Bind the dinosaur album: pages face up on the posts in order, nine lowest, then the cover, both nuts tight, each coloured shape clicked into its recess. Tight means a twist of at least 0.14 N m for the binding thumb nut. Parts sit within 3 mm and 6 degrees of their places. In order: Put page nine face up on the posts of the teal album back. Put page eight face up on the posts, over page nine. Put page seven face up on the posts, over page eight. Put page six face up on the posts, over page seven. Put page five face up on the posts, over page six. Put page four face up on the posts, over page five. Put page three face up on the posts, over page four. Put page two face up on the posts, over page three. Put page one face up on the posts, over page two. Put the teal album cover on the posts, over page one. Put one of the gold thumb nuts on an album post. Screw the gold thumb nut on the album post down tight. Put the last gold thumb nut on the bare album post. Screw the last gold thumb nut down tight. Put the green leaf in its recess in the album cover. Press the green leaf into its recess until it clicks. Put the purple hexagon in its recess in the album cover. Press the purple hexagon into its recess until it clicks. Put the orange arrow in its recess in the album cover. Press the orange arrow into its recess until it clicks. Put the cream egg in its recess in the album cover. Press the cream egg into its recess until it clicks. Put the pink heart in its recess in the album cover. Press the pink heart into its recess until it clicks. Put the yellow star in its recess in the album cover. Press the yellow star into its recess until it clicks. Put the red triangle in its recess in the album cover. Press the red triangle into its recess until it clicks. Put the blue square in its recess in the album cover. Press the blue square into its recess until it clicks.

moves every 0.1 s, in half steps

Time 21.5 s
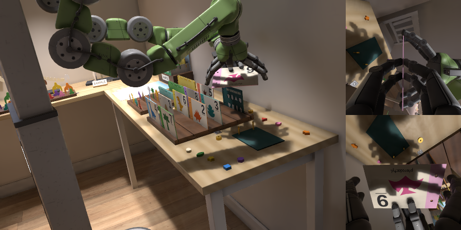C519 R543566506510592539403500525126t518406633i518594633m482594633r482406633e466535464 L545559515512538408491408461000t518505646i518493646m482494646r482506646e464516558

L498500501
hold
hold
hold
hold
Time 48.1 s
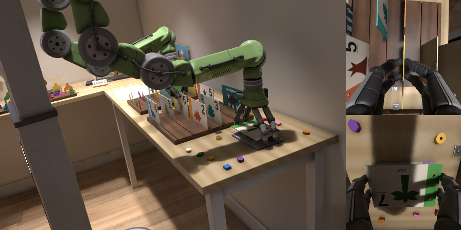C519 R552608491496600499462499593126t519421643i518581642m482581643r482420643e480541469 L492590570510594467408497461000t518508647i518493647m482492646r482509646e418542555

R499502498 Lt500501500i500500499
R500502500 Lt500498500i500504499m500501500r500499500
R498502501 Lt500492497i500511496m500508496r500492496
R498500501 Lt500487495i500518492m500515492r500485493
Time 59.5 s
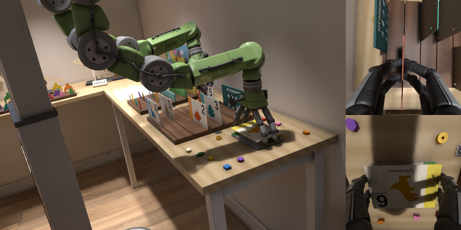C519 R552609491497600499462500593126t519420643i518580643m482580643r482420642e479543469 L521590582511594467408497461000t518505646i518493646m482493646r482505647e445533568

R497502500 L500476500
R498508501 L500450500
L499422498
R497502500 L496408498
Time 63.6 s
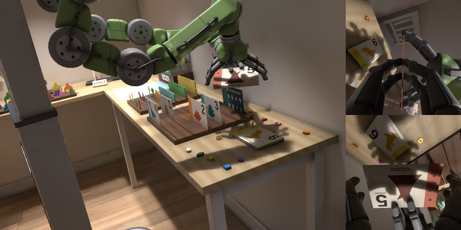C519 R543566505510592538403500524126t519406633i518593634m482594634r482406634e466535464 L545560515512538408491408461000t518505646i518493646m482492646r482505647e464518558

hold
hold
L498498501
hold
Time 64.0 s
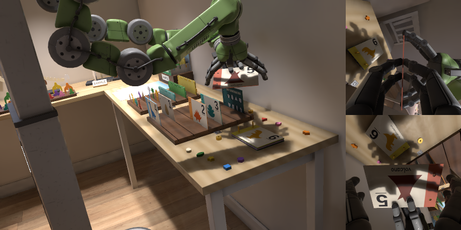C519 R543566505510592538403500524126t519406633i518593634m482594634r482406634e466535464 L545560515512537408491408461000t518505646i518493646m482492646r482505647e464519558

R497500500502500499500t500506505i500494505m500496502r500505503
Rt500511508i500488508m500490506r500511507
R494500499t500512509i500488508m500490507r500511508
Rt500511508i500488508m500489508r500512508
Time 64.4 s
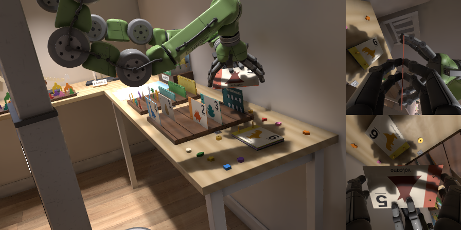C519 R542566505510592539403500524126t519417641i518583641m482586639r482415640e466535464 L545560515512538408491408461000t518505646i518493646m482492646r482505647e464518558

Rt500510506i500489506m500488507r500512507
Rt500501500i500501499m500486506r500513505
Rt500501500i500494502m500495502r500505502
Rt500506501i500486505m500489504r500512504
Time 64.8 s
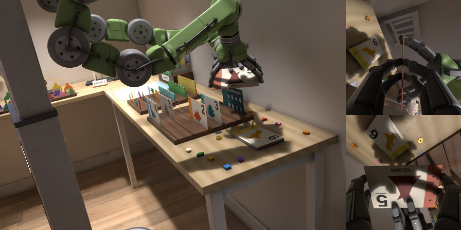C519 R542566505510592539403500524126t519418642i518581642m482581642r482418642e465535464 L545560515512538408491408461000t518505646i518493646m482492646r482505647e464518558

Rt500512505i500478508m500482507r500519507
Rt500513505i500478508m500480507r500522508
hold
Rm500482506
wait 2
R496500501 Lt500494497i500510496m500510495r500490495
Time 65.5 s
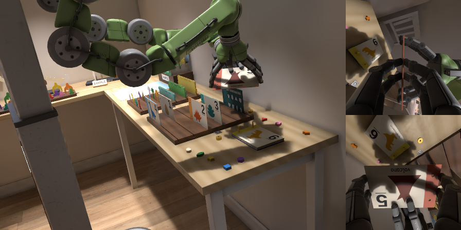C519 R542566505510592539403500524126t519420643i518580643m482580643r482419643e465535464 L545560515512538408491408461000t518505646i518493646m482492646r482505647e464518558

R496502501 L494500499t500499500i500501500m500501500r500499500
Lt500501500i500499500m500499500r500501500
R496502498 L495498504t500502500i500499500m500499500r500502500
R493508485499502498500 L494490525t500502499i500498499m500499499r500502499
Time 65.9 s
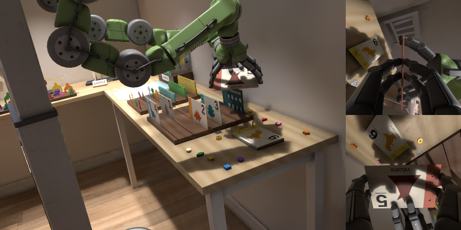C519 R542566505510591539403500524126t519420643i518580643m482580643r482419642e465535464 L545560515512538408491408461000t518507646i518491647m482490647r482506647e463519558

R492518471497504500500 L486482550503502498500t500503499i500498499m500498499r500503499
R496522470497512502500 L457482568511510488500t500508500i500492500m500491500r500510500
R500526474492520506500 L424490571521520481500t500510500i500491500m500490500r500512500
R505532481489530509500 L401504561530528473500t500508501m500493501
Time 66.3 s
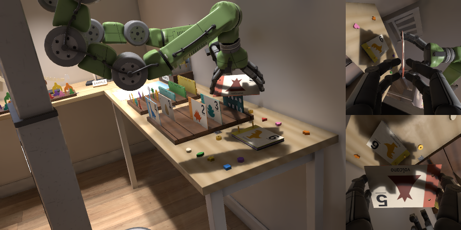C519 R542571500511592537405499530126t519420643i518580643m482580643r482419643e463537462 L539558526510542410484411457010t518512646i518487646m482486646r482511646e457520562

R510536484487536510500 L386516550536532468500i500496500
R514538486486540511500 L380522542539534469500
R517536489486540511500 L380522542539536469500t500501500
R515536490486540511500 L382522541539538469500
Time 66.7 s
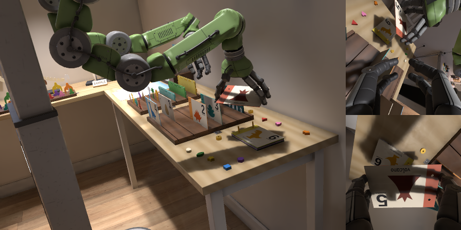C519 R545580496511597523419496558126t519420643i518580643m482580643r482419643e465539464 L513562538504566425451436441021t518518647i518481646m482481647r482519646e438527559

R515536490484540512500 L382524541539538469500
R515536490484540512500 L379524541539536469500
R515536490486540511500t500513505i500480507m500484506 L379524541539536469500
R515536490486538511500 L379524541539538469500
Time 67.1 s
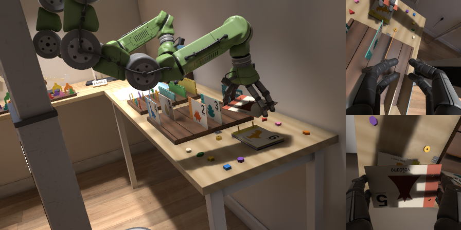C519 R549588493506599510440496580126t519420643i518580643m482580643r482419643e472539466 L488568548506584446424469442022t518519646i518481646m482481647r482519646e415533552

R515538490487538510500 L380528539539536469500e382514451
R512542493491528507500e517502509 L395540535534532473500e388514449
R506544495494518505500e518506506 L413552529528528478500e443508471
R503544498495512504500 L443564518518518488500
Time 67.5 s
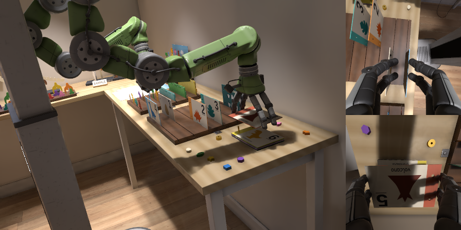C519 R551596491501600502458499591126t519420643i518580643m482580643r482420643e477540468 L468574555514592465410497456022t518519646i518481646m482481647r482519646e392537541

R504540499 L472570507511506494500
R502536499500502500500 L491564502
R499530498 L498552501
R497516500 L497530500
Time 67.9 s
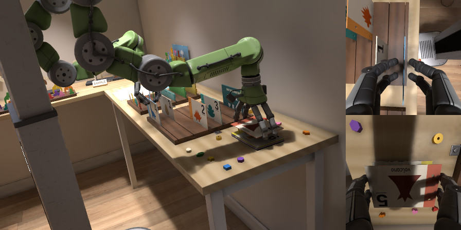C519 R552606491500600500462500592126t519420643i518580643m482580643r482420643e478542469 L463589557516594470408503460022t518519646i518481646m482481647r482519646e387544538

R497502500 L496510498
hold
hold
hold
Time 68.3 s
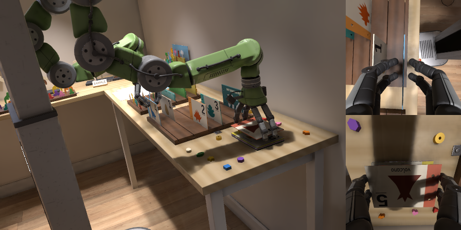C519 R552606491500600500462500592126t519420643i518580643m482580643r482420643e478542469 L462591557516594470408503460022t518519646i518481646m482481647r482519646e386544538

hold
R500498500
R502498499 L500500497
hold
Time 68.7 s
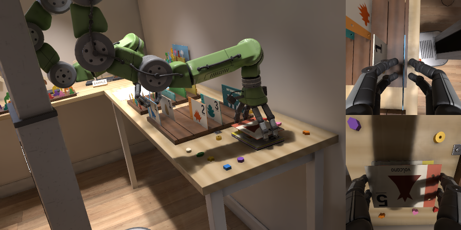C519 R552606491500600500462500592126t519420643i518580643m482580643r482420643e478542469 L463591557516594470408503460022t518519646i518481646m482481647r482519646e386544538

hold
hold
R496502498498500501500t500514505i500477507m500482506r500522507 L498496501500502500500t500496500i500504500m500506499r500496500
R493504498498500504500 L497496500498502501500m500506499
R496504498498500504500 L497498500t500496500i500504500m500505500r500496500
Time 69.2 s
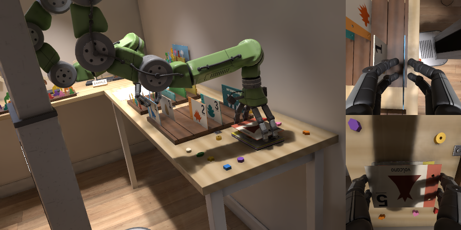C519 R552607491499600500462500592126t519420643i518580643m482580643r482420643e479542469 L463590557516594470408503461017t518516646i518483646m482484646r482517646e387544539

R499502498 Lt500496500i500504500m500504500r500496500
R500500500 Lt500496500i500504500m500504500r500496500
R498500501 Lt500496500i500504500m500505500r500496500
R496500501 Lt500496500i500504500m500505500r500496500
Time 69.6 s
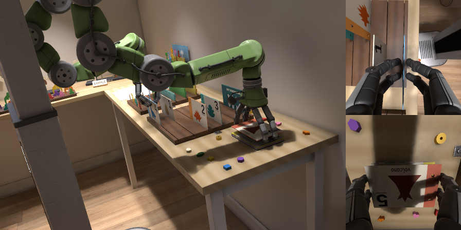C519 R552607491498600499462500592126t519420643i518580643m482580643r482420643e480542469 L463590557515594469408502461008t518512646i518488646m482489646r482513646e387544539

Lt500496500i500504500m500504500r500496500
R498500497 Lt500496500i500504500m500505500r500496500
Lt500496500i500505500m500505500r500495500
R499502498 Lt500501500i500505500m500500499r500495500
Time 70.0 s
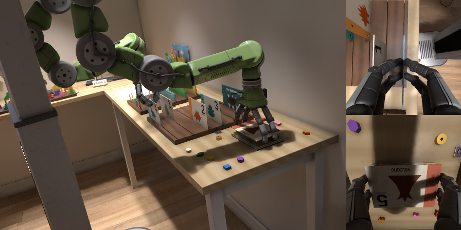C519 R552608491498600499462500592126t519420643i518580643m482580643r482420643e479542469 L463590557515594469408502461000t518508647i518492647m482493647r482509647e387544539

R498504501 Lt500499500i500501500m500502499r500499500
Lt500494497i500507496m500509496r500493496
Lt500488494i500514492m500517492r500486492
R500498500 Lt500486493i500519490m500521490r500481490
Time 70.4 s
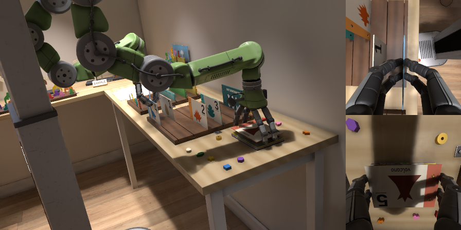C519 R552609491498600499462500592126t519420643i518580643m482580643r482420643e479542469 L463590557515594469408502461000t518507646i518493646m482494646r482507646e387544539

hold
Re501488502 L497494500m500519490e500488500
R499504498 L497476500i500517491
R499508498 L497452500
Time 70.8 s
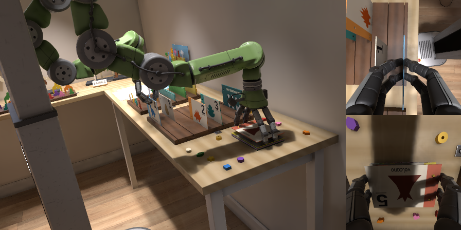C519 R552609491498600499462500592126t519420643i518580643m482580643r482420643e480541469 L463587557515594469408502461000t518507646i518494646m482494646r482507646e387542538

R497508500t500515505 L497426500
R496500501 L499408498
R496500498 L499420498
R498502497 L497442500
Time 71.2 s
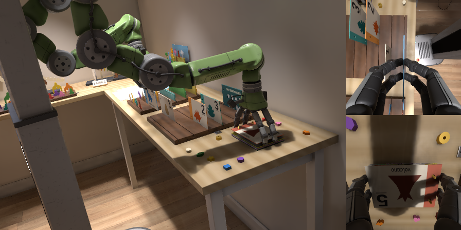C519 R552610491498600499462500592126t519421643i518580643m482581642r482420643e479541469 L463570557516594470408503461000t518507646i518494646m482494646r482507646e388533539

R499510498 L498468501
R498518501
R498514501
hold
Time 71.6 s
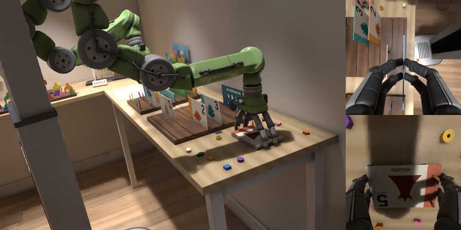C519 R552613491498600499462500592126t519421643i518580643m482581642r482420643e480542469 L463568557515594469408502461000t518507646i518494646m482494646r482507646e389531540

Ri500476508r500520507
hold
hold
hold
Rt500507503i500488505m500491504r500510504 L505486496498498501500e509498505
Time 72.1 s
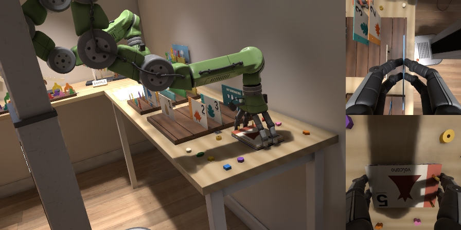C519 R552613491498600499462500592126t519421643i518580643m482580643r482420643e480542469 L463568557515594469408502461000t518507646i518494646m482494646r482507646e389531540

Rt500501500i500500501m500500501r500501500 L512474493495496504500e520494512
Rt500499499i500501499m500501499r500499499e500500500 L524472488489492509500e532486518
Rt500498499i500501499m500501499r500499499e500504500 L535478483484488512500e542482523
Rt500498499i500501498m500501498r500498499e500506500 L548486477480482516500e552482527
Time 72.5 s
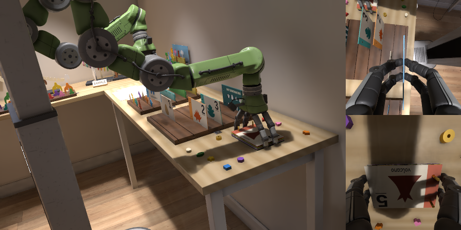C519 R552613491498600499462500592126t519418642i518583641m482583641r482418641e480542469 L469563554511592462411492455000t518507646i518494646m482494646r482507646e395528543

R500494500t500498498i500502498m500503498r500498498 L557492472477478519500e562486530
R500470500t500491494i500509494m500509494r500491494e503498500 L562492469473478521500e568490530
R496442498500498500500t500489492i500511493m500511493r500489493e500502500 L565494469473478521500e572496529
R488414492505488496500r500490494e496504498 L566496470475476520500e570498526
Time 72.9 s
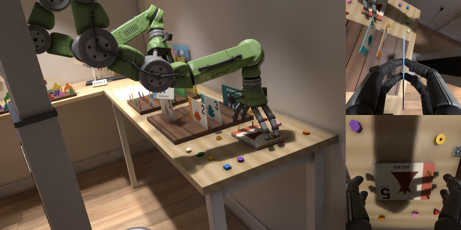C519 R552605491498600499460500592126t519409636i518591636m482591636r482409636e479543469 L483561547503584446423468445000t518507646i518494646m482494646r482507646e410526550

R479396486510474490500t500495496e488502492 L567498469475476520500e568496525
R467398478514460486500 L570498469475478520500
R459410468520448484500 L575502469477478519500
R457416465520442484500 L591506466473474521500
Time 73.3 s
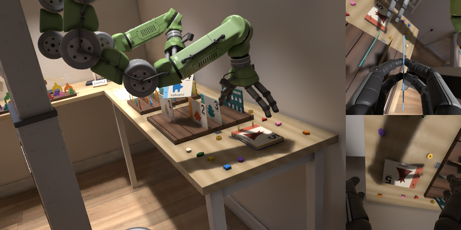C519 R545584486508599513433496574126t519406633i518594634m482594634r482406634e469543464 L499561540500573432439446442000t518507646i518494646m482494646r482507646e425524555

R459416468520442484500 L605512462470472524500
R463418476520442484500 L612514461470472524500
R468420489520444484500 L614514460470470524500
R485426532517452486500 L614512460469468525500
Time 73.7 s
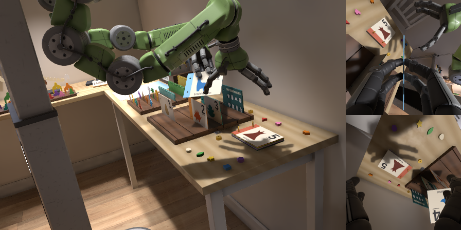C519 R538567483511594531409498541126t519406633i518594634m482594634r482406634e460538460 L523564531502556417464423447000t518507646i518494646m482494646r482507646e446522560

R504438576514462489500 L610510458469468525500
R516464597509474493500e525458516 L599500451472472522500e580486500
R521490596505486496500e509462508 L585488443477474519500e559494491
R512516570504494499500e509480511 L553478445484480512500e529498482
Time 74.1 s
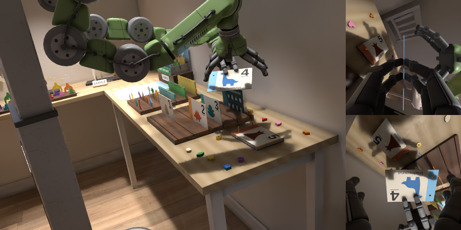C519 R542562503510592537403500525126t519406633i518594634m482594634r482406634e465531463 L543562519509539408487409460000t518507646i518494646m482494646r482507646e464517560

R504532537 L523476456492488506500e506504482
R500524513 L506482475
hold
L498498501499498498500
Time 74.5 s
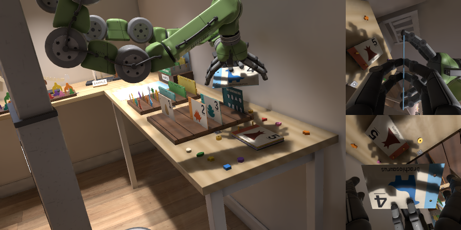C519 R543565505509592539403500524126t519406633i518594634m482594634r482406634e465532464 L545559515512538408490408461000t518507646i518494646m482494646r482507646e464517558

R498500501
hold
hold
hold
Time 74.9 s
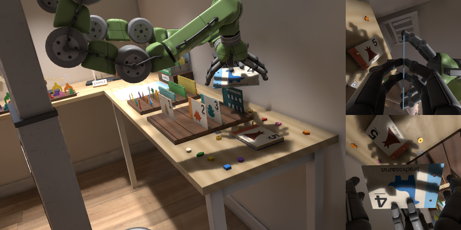C519 R543566506509592539403500524126t519406633i518594634m482594634r482406634e465532464 L546560515512537408490408462000t518507646i518494646m482494646r482507646e464518558

hold
R494498499 L494496499
L493496501
hold
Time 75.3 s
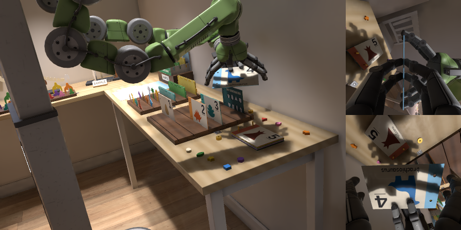C519 R542566505509592539403500524126t519406633i518594634m482594634r482406634e465532464 L545560515512537408490408462000t518507646i518494646m482494646r482507646e464518558

hold
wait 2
R496496498t500506505i500495504m500494504r500504503
R496494498502500499500t500512509i500489508m500489508r500510507
Rt500512509m500488508r500510507
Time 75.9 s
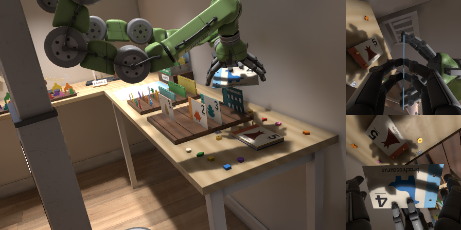C519 R542565505510591539403500524126t519413639i518588638m482588638r482411638e465532464 L545559515512537408490408462000t518507646i518494646m482494646r482507646e464518558

R497498500t500512508i500490506m500489507r500509505
Rt500510506i500489506m500487507r500510506
Rt500499499i500487505m500499501r500514506
Rt500497498i500499501r500506503
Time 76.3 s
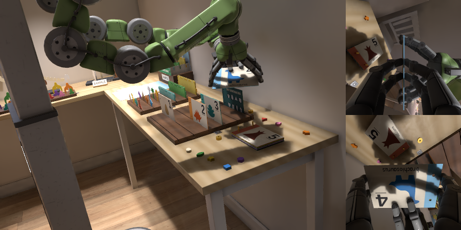C519 R542565505510591539403500524126t519418642i518581643m482583642r482419643e465532464 L545560515512537408490408462000t518507646i518494646m482494646r482507646e464518558

Rt500504501i500493503m500492503
Rt500510504i500485506m500483506r500514505
Rt500514506i500477508m500477508r500520507 Lm500518491r500481490
Rt500513505r500521507
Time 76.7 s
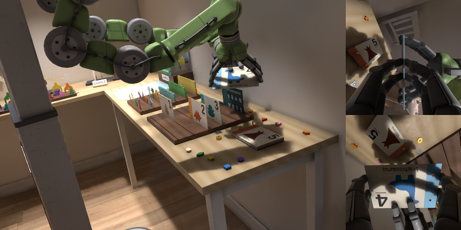C519 R542565505510591539403500524126t519420643i518580643m482580643r482419642e465532464 L545560515512537408490408462000t518507646i518494646m482494646r482507646e464518558

R498500501
Ri500480506m500480507
hold
Rr500521507
hold
Lt500493497i500509496m500509496r500490496
R498500501 L494500499t500501500i500501500m500501500r500499500
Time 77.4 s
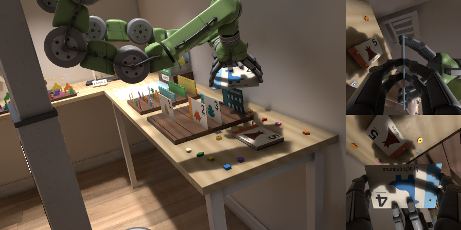C519 R542565505510591539403500524126t519420643i518580643m482580643r482419643e465532464 L545560515512537408490408462000t518507646i518494646m482494646r482507646e464518558

R498502501 Li500499500m500499500r500501500
R498502501 L496502501t500502500i500499500m500499500r500502500
R497506493 L494496512t500502499i500498499m500498499r500502499
R493512478 L492486535t500503500i500498500r500503500
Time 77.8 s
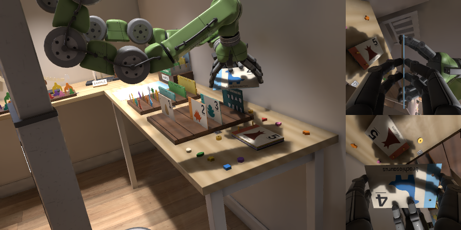C519 R542566505510591539403500524126t519420643i518580643m482580643r482419643e464533463 L545560516512537408490408462002t518509646i518491646m482491647r482509646e463518558

R491520469497506502500 L486482552506504495500t500508500i500491500m500490500r500508500
R496526470494516505500 L476486560517514486500t500509500i500490500m500489500r500509500
R504530476489526506500 L469496551528524478500t500507500i500492500m500491500r500508500
R511534481487534510500 L467510532535532470500m500496500
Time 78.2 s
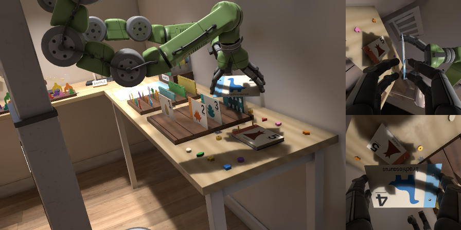C519 R542572498511593535406498535126t519420643i518580643m482580643r482419643e462534462 L541558527508547412478415453019t518518646i518483646m482482646r482517646e462516562

R513538487486538511500 L465520517538534467500
R515538490486540511500 L466520512539534469500
R515536490486540511500 L466520512541534468500
R515536490486540511500 L464520513539534466500
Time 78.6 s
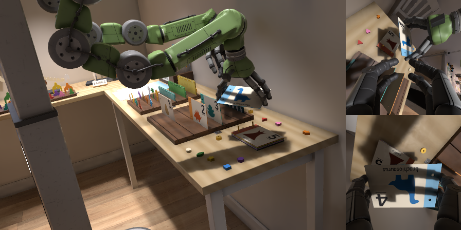C519 R546580495510597522421495561126t519420643i518580643m482580643r482419643e466536464 L534563531502569428446440441021t518519646i518482646m482481646r482519646e457519559

R515536490486540511500 L464522513538534467500
R517536492486540511500 L464522513539534469500
R515538493486540511500 L464522513539534469500
R515538490486540511500 L464522513538534467500
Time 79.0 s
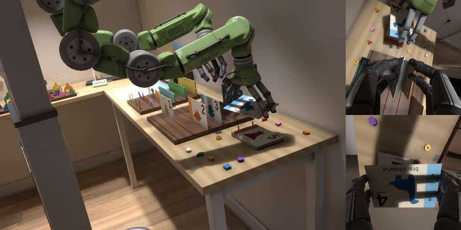C519 R550589493506599509443496582126t519420643i518580643m482580643r482419643e472537467 L527568535506586450421474445021t518519646i518482646m482481646r482519646e448527553

R514540492486534508500 L468530511535532470500
R509542495489524506500 L469548509531528475500
R503544498495514504500 L478562507523520481500
R502542499498508501500 L488566504
